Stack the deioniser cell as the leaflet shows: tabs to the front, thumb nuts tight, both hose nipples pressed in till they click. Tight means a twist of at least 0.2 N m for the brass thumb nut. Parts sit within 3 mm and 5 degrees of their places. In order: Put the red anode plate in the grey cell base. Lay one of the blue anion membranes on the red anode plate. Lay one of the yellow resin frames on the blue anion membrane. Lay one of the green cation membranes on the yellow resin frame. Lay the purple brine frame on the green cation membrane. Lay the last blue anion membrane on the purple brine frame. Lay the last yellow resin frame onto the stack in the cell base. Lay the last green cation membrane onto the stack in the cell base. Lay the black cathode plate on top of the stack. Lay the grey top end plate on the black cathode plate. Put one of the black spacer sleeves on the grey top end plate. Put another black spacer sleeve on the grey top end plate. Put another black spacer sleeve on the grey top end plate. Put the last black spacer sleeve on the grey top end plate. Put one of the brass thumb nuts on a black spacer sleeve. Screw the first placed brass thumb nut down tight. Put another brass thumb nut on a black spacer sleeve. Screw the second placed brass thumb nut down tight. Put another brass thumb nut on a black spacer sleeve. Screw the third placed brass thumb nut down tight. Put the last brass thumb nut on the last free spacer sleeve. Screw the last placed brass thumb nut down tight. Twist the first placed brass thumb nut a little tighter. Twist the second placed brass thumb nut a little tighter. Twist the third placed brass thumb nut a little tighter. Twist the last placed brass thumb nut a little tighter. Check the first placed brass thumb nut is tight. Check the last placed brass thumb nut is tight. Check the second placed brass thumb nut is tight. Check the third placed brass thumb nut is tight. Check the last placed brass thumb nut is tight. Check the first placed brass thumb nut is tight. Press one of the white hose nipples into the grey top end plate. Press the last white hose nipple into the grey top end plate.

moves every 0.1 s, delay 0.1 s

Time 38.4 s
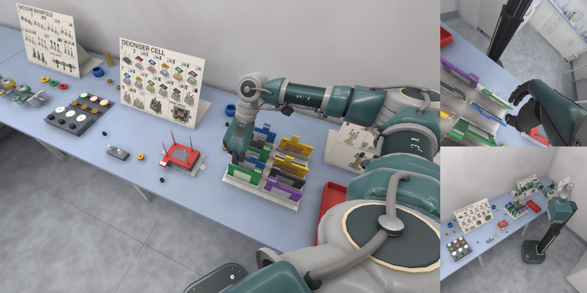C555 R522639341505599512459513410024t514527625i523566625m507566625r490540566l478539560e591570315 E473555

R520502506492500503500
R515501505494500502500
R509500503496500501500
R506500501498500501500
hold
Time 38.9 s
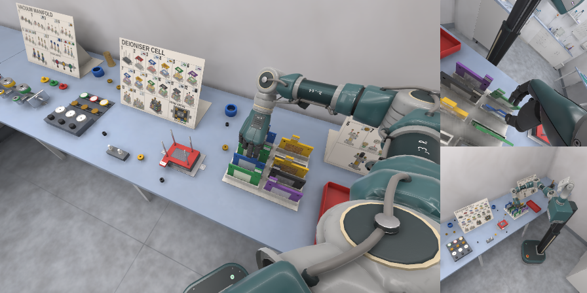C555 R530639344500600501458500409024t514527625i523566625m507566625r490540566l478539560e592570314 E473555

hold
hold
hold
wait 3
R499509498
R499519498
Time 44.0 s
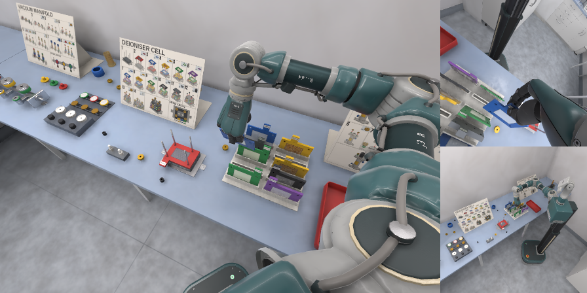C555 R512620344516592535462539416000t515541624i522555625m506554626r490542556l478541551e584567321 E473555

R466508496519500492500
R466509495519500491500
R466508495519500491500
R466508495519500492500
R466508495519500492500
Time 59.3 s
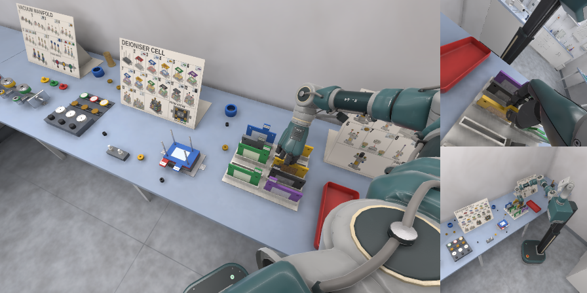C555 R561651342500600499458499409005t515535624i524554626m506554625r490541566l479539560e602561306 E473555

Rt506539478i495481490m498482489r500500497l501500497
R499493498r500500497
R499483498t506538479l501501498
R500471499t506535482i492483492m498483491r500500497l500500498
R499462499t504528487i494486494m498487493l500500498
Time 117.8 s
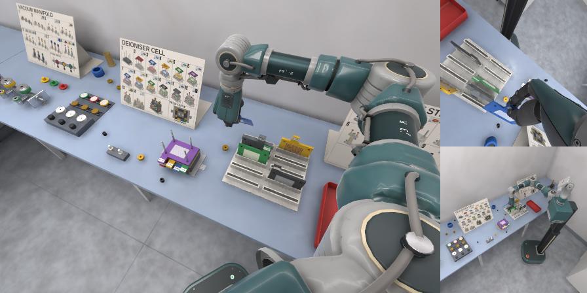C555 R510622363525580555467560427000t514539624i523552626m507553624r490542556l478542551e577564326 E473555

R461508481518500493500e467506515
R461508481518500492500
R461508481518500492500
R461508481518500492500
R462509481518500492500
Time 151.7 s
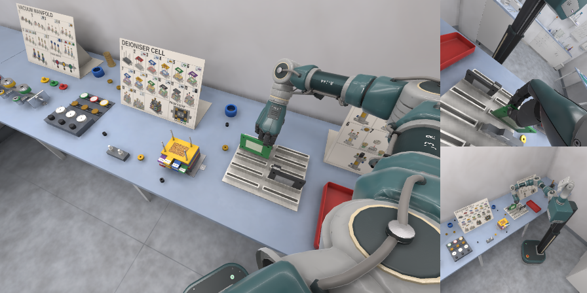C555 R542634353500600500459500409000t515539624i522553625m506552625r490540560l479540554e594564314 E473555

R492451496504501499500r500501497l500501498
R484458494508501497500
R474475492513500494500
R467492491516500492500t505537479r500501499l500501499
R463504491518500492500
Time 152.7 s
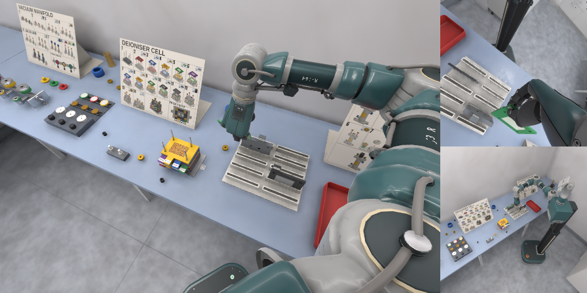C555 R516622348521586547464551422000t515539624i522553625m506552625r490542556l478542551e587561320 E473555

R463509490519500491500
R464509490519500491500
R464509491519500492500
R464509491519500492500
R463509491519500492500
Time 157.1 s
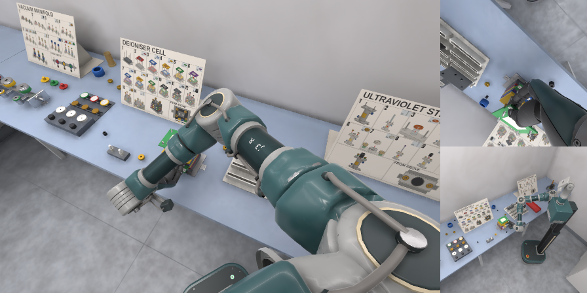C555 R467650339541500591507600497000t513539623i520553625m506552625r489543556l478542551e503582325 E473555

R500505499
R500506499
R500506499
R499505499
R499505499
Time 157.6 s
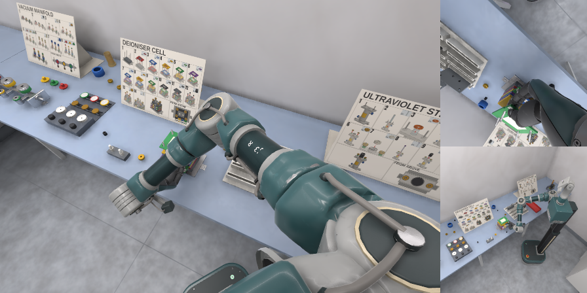C555 R467653339542500591507600497000t513539623i520553625m506552625r490543556l478542551e503583325 E473555

R500505498500500500500
R500506498
R500506499
R499506499
R499505499
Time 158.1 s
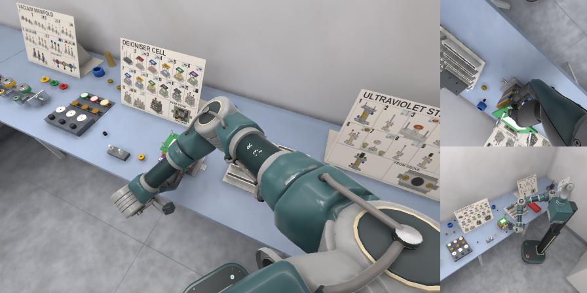C555 R467656339542500591507600497000t513539623i520553625m506552625r490543556l478542551e503585323 E473555

R499505499
R500505499
R500505499
R500499499
hold
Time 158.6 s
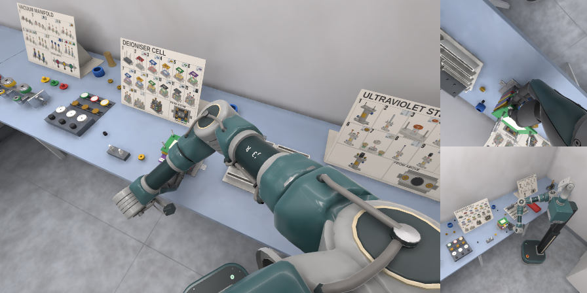C555 R467658339542500591507600497000t513539623i520553625m506552625r489543556l478542551e502586323 E473555

hold
hold
hold
hold
R500499499500500500500t500526488i500485493m499484490
R500498499t500508498i500496499m500495498
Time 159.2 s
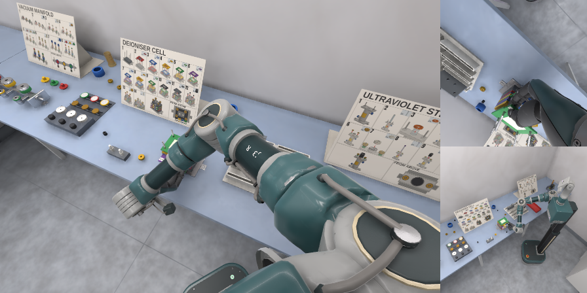C555 R467658339542500591507600496000t513539624i521553625m506552625r490543556l478542551e503586323 E473555

Rt500499500i499501500m500501500
R500497498t500499500i497502500
R498497496t500499499i499502500m499501499
R496498492t500499500i499503500m500502500
R494499488t500495500i500507500m500508500r500499502l500499501
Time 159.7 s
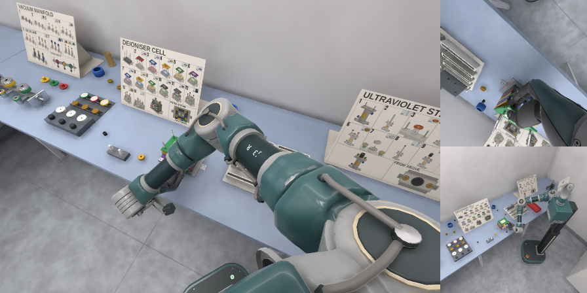C555 R467657339542500591507600496005t514536624i521556625m505555626r490543556l478542551e503585323 E473555

R494500485t501494500i501508500m500510499l500499502
R494500485i503506500m500507499r500498506l501498505
R494500486t501498500r500499504l501499503
R495499490l501498505
Ri501499500m501499500r500500502l501499504
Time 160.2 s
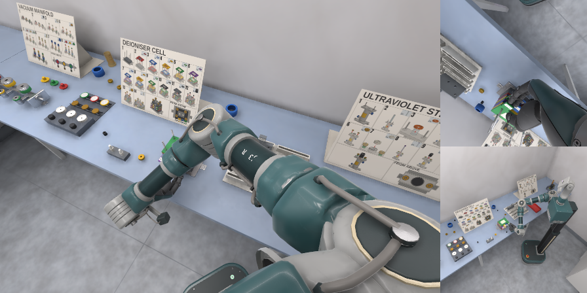C555 R464657332541500591507600496019t514530624i523564625m506564625r490541561l478540555e499587321 E473555

Rl501499504
Rr500500502
Rr500500502l500500501
Rr500500502
hold
Rr500500501
hold
R504497498498500501500t500498500i500503500m500503500
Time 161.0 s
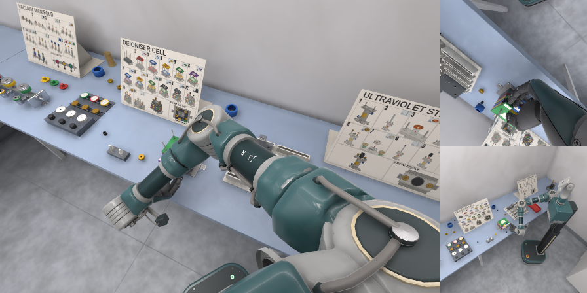C555 R464657332542500591507600497018t515530624i524563625m507563625r490541565l478539559e499587321 E473555

R510492495494500503500
R517487492490501505500
R523483489487501507500
R528480488485501508500
R530478488483501508500
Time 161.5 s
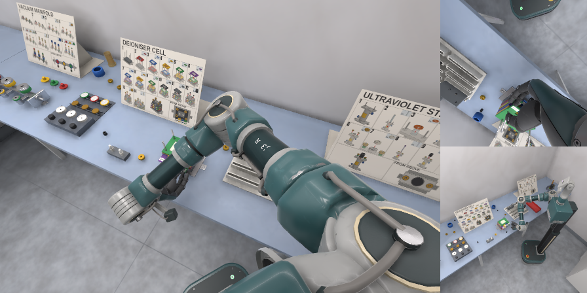C555 R473651328541520589498598479023t514528624i524566625m507566625r490541565l478539559e512582329 E473555

R531478487482501509500
R531478487482501509500
R531478488482501509500
R532479490482501508500
R533482492482501508500e562481501
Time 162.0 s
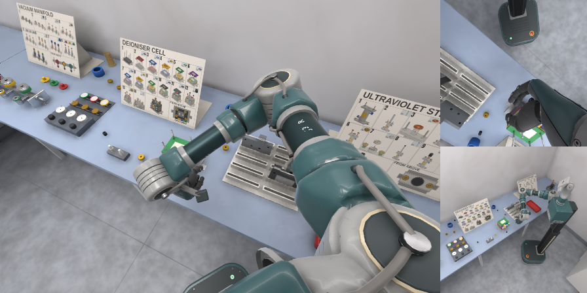C555 R488641322536553577483585450023t514528624i524566625m507566625r490541565l478539559e540573335 E473555

R535485494482501508500e566482495
R536487497482502509500e571483488
R539490501482502509500e572484480
R541493505483501509500e571483473
R542496508482501508500
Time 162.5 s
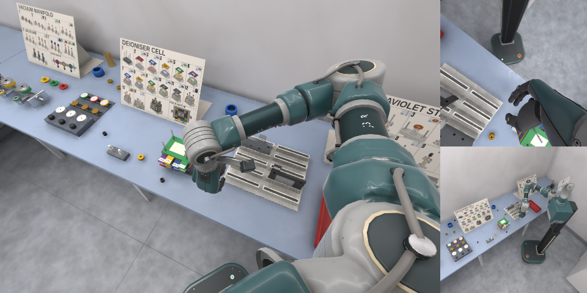C555 R506636321527578556470562427023t514528624i524566625m507566625r490541565l478539559e574564328 E473555

R544499511482501509500
R545501514482501509500
R546503515483501509500
R546503515482500509500
R544503515483500508500
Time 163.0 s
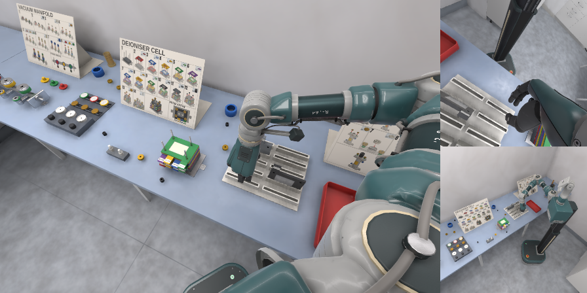C555 R528637327514595528462531413023t514528624i524566625m507566625r490541565l478539559e599559310 E473555

R541503513484500508500
R535503511486500507500
R530502509488500506500
R524502507491500504500
R518501506493501503500
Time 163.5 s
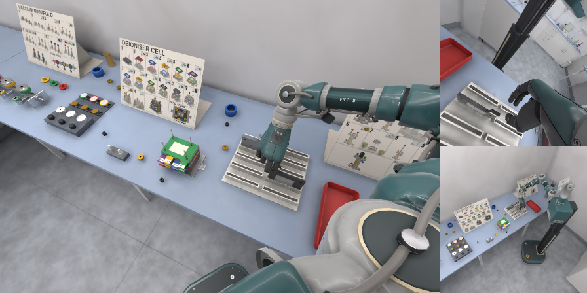C555 R544639332502600505459506409023t514528624i524566625m507566625r490541565l478539559e604557304 E473555

R512501503495501502500
R508500501497500501500
R504500500
hold
R500500499
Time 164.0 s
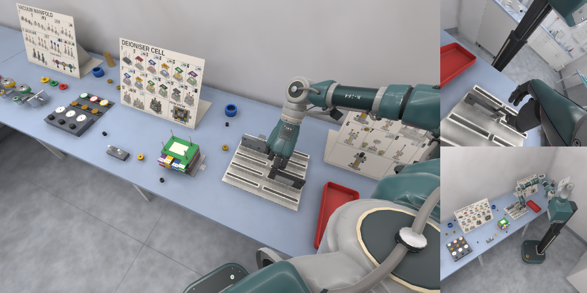C555 R548639334500600500459500409023t514528624i524566625m507566625r490541565l478539559e604558303 E473555

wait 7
R499499498
hold
hold
hold
R499509498
R500519497499500500500
R500522497
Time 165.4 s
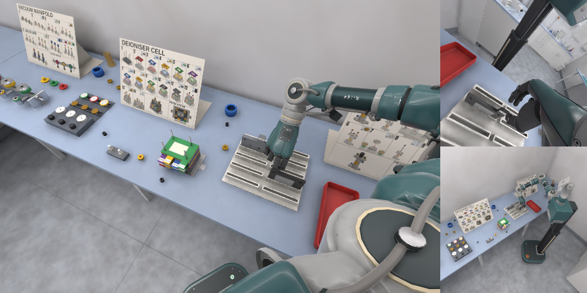C555 R548642333500600500459500409023t514528624i524566625m507566625r490541565l478539559e604558304 E473555

R500518498
R499516499
R499515498
R499510499
hold
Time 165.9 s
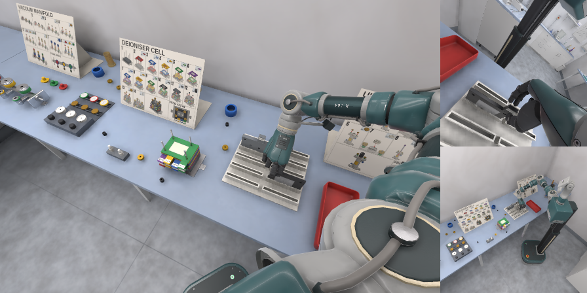C555 R548651333500600499459499409023t514528624i524566625m507566625r490541565l478539559e601561307 E473555

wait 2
Rt501505500i500496500m500496500
hold
Ri500496500m500496500
Rt500503500i500496500m500496500
Rt500503500i500496500m500496500
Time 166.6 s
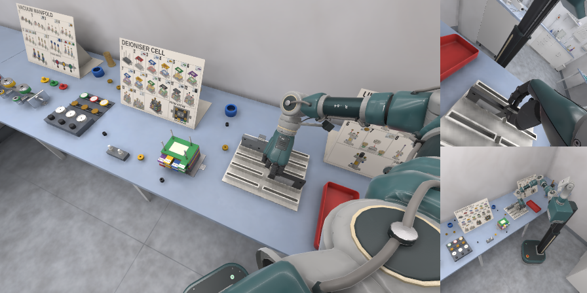C555 R548651333500600499459499409014t515533624i524562625m507562625r490541565l478539559e601561307 E473555

Rt500503500i500495500m500496500
Rt500503500i500495500m500496500
Rt500503500i500495500m500496500
Rt500499500m500496500
Rt500501500i500499500m499500500
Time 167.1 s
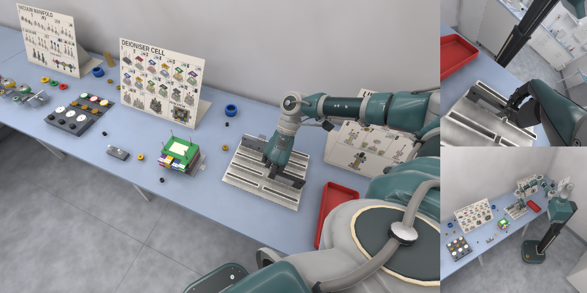C555 R548651333500600499459499409006t515535625i524556626m507556625r490541565l478539559e601561307 E473555

Rt502517494i498493497m499494497r500500499l500500499
Rt504532485i497486494m499488493r500500497l501500497
Rt505540477i496481490m499482489
Rt505538479i495480490r500500497l501501497
R500493498m498482489r500500497l501501497
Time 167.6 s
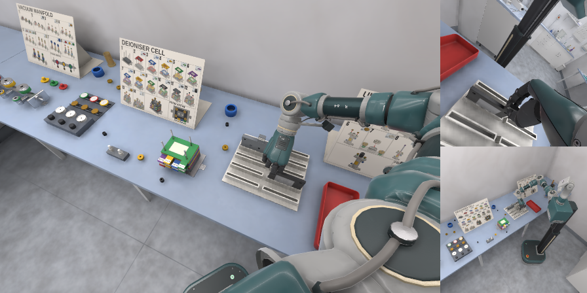C555 R548651333500600499459499409002t515539623i521555625m506555625r490541563l479539557e601561307 E473555

R500483498i497479490
R500471498501500500500i494480490m499482490r500501497l500500498
R499462498r500501497l500500498
R499455498
R499452498r500501498l500501498
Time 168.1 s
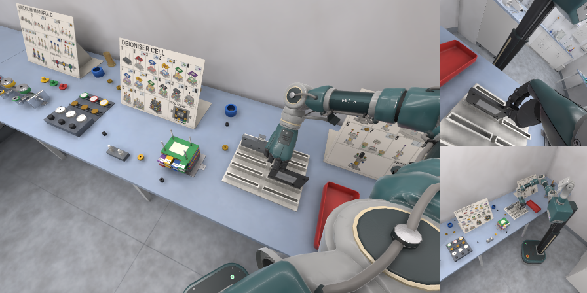C555 R548639333500600500459500409002t515538624i525554625m505555624r490541558l479540553e605557302 E473555

R497451499501500499500
R492451499503500499500
R482461500507500497500r500501499l500501499
R468479501512500494500
R457495503516500492500e486500521
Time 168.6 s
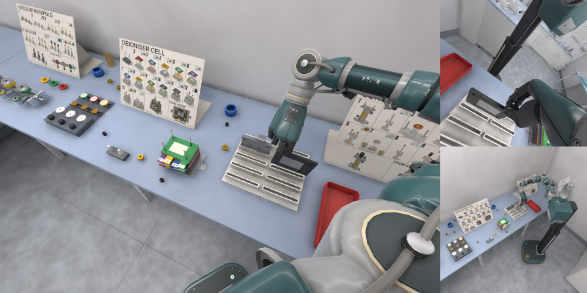C555 R544618333502600507459507409002t515538624i525554625m505555624r490543557l478541551e606555301 E473555

R452503504517500492500e481500527
R453506504518500492500e476500529
R454507503518500492500
R455506502518500492500
R454507502518500492500
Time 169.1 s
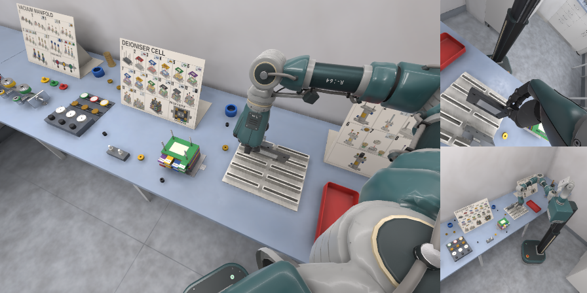C555 R522620337516592536462539416002t515538624i525554625m505555624r490543556l478542551e593556316 E473555

R454508503518500492500
R454508503518500492500
R454507503518500492500
R454507503518500492500e441503527
R454508503519500493500
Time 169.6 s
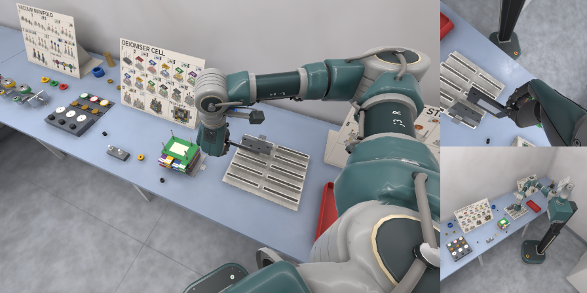C555 R500624340528574561470568433002t515538624i525554625m505555624r490543556l478542551e566559332 E473555

R454508504519500492500i494479489
R455508503518500492500
R455509503518500492500
R455509504518500492500
R455509504518500492500m500485491
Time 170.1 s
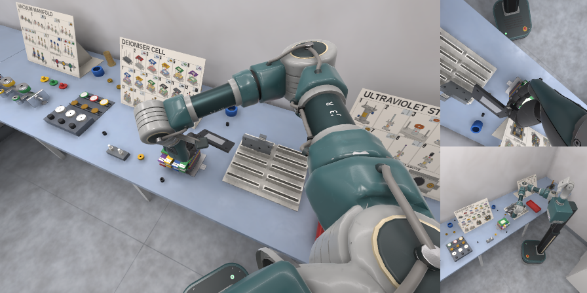C555 R478626343537547580480588458002t516538624i522555625m505553624r490543556l478542551e534562337 E473555

R455509505518499492500
R456509504518499491500
R458509504517500492500
R461508504516500493500
R467509504514499494500t503538479
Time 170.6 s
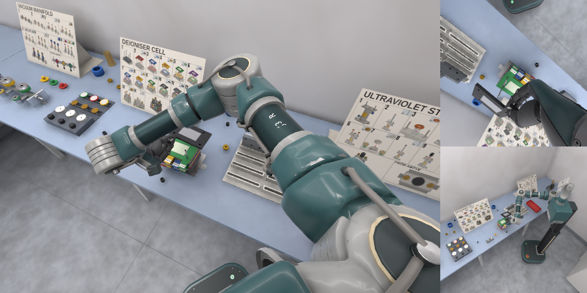C555 R457630347542515590493599486002t516538624i522555625m505553624r490543556l478542551e504568330 E473555

R473511503511499494500
R482513502507499496500
R492514501503500498500e489519488
R499511500501500499500e500517494
R502509499e502515496
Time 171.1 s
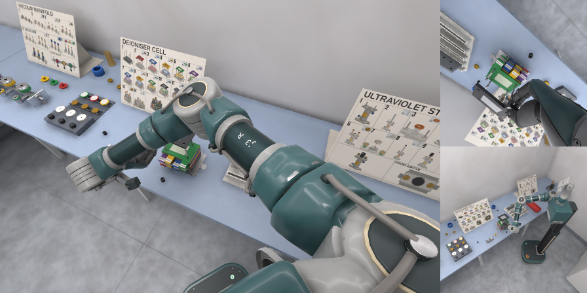C555 R447636348542500591500600500002t516538624i522555625m505553624r490543556l478542551e494576322 E473555

Re501508498
R500501499
hold
hold
hold
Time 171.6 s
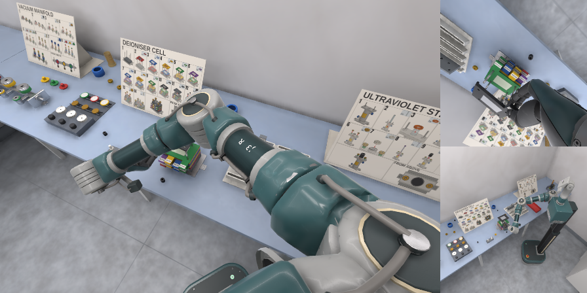C555 R447638348542500591500600500002t516538624i522555625m505553624r490543556l478542551e495578322 E473555

Rt502538479m500486492
hold
hold
R500503499501500496500e497508495
R500506499501501491500e494517489
R500509498501502489500e491522485
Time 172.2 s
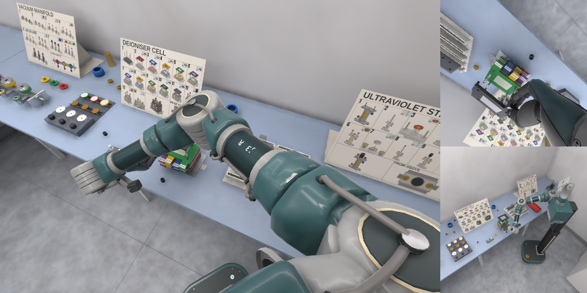C555 R447639349542497591505600501002t515538624i522555625m506553624r490543556l478542551e493581320 E473555

R500508498501502490500e491520485
R500505498501501493500e494513489
hold
hold
hold
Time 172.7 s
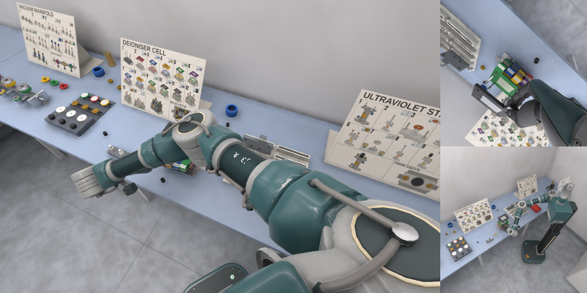C555 R447641348543492590515599501002t515538624i522555625m506553624r490543556l478542551e491586316 E473555

Rt501538478
hold
hold
R500504499500500501500
R500509499e501509496
